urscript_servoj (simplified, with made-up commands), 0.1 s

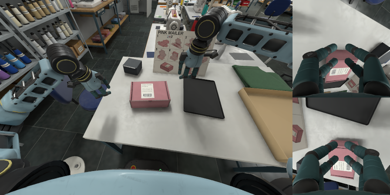R joints 115 41 -103 96 101 -85 -132, 520 -162 1014, 17 1 -99, -98 -10 -17, 13, tips 19 -15 131, 19 15 131, -19 14 131, -19 -14 131. L joints 43 60 -30 128 74 -100 -111, 438 229 961, 29 -14 -95, 92 31 24, 16, tips 19 16 131, 19 -16 131, -19 -16 131, -19 16 131. Torso joints 639. Base. Head 3 53. Camera 128 5 1331, 60 3 -80, 6 -100 0
right: servoj([2.0020, 0.7117, -1.8008, 1.6812, 1.7661, -1.4806, -2.2999])
right: rq_move(225)
right: set_thumb([0.019, -0.015, 0.131])
right: set_index([0.019, 0.015, 0.131])
right: set_middle([-0.019, 0.014, 0.131])
right: set_ring([-0.019, -0.014, 0.131])
left: servoj([0.7579, 1.0466, -0.5153, 2.2383, 1.2895, -1.7468, -1.9391])
left: rq_move(218)
left: set_thumb([0.019, 0.016, 0.131])
left: set_index([0.019, -0.016, 0.131])
left: set_middle([-0.019, -0.016, 0.131])
left: set_ring([-0.019, 0.016, 0.131])
set_torso([0.639])
set_base([0.000, 0.000, 0.0000])
set_head([0.0556, 0.9236])

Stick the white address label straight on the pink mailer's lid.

halt
